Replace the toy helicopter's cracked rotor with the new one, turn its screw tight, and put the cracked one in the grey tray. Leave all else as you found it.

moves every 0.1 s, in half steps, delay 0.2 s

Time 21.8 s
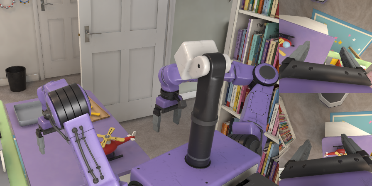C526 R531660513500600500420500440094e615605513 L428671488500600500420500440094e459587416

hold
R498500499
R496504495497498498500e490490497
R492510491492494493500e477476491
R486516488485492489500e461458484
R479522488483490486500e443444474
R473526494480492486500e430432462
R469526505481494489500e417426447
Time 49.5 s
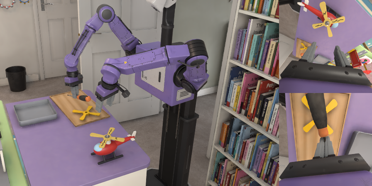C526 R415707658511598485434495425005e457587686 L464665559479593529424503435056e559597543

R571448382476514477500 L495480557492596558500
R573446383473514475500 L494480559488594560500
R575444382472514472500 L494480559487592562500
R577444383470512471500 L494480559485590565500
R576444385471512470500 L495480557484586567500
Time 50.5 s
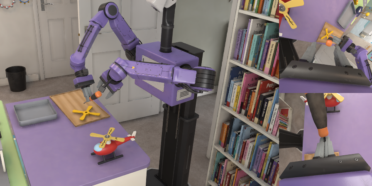C526 R443686610536580451421499439005e458586688 L462657582461574555444434550056e565617529

hold
R503496495
hold
hold
hold
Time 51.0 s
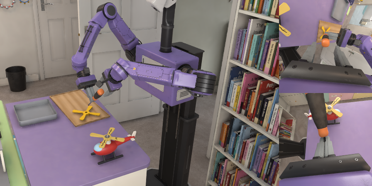C526 R447683604539575446419500441005e457587689 L462656584458571557459429557056e565618529

L493514512
L483528525
L471548541498502499500
L464560551
L461564551
L465560549
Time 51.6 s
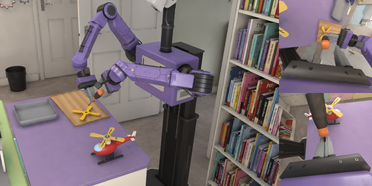C526 R447683604539575446419500441005e457587689 L459661589459571557458430558056e559618530

L471548539
L478538529
L487522518
hold
hold
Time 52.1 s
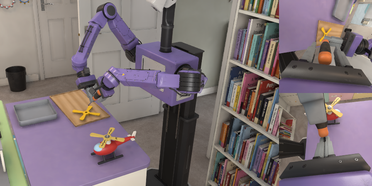C526 R447683604539575446419500441005e457587689 L452672597459571557459430558056e550619532

hold
hold
L500500500500500500460
L500500500500500500460
L500500500500500500460
L500500500500500500490
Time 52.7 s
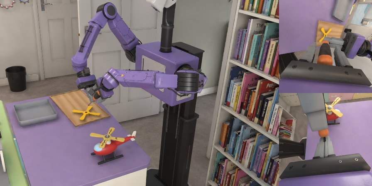C526 R447683604539575446419500441005e457587689 L452672598459571557459430558036e549619532

L500500500500500500490
L500500500500500500490
hold
R500498500
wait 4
R500500500500500500539
hold
hold
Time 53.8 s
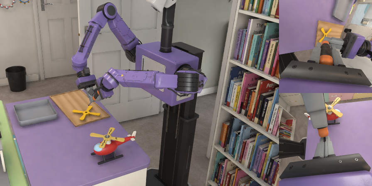C526 R447683604539575446419500441006e457587689 L452672598459571557459430558031e549619532

hold
Re486508517
Re466522538
Re452536555
R500498500e446546561
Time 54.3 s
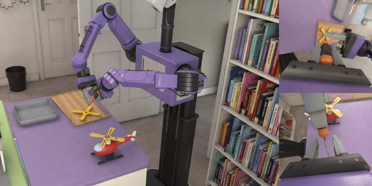C526 R447683604539575446419500441044e455588691 L452672598459571557459430558031e549619532

Re446552561
Re448556558
Re450560554
Re453564549
Re457568547
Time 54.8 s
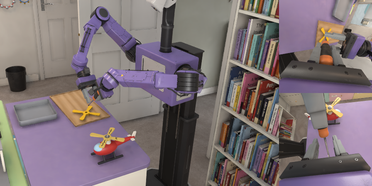C526 R447683604539575446419500441044e444598703 L452672598459571557459430558031e549619532

Re459572543
Re463576541
Re466578536 L503498499
R494492506e478562534 L504492493498500499500
R490482513e491538532 L507482483498500496500
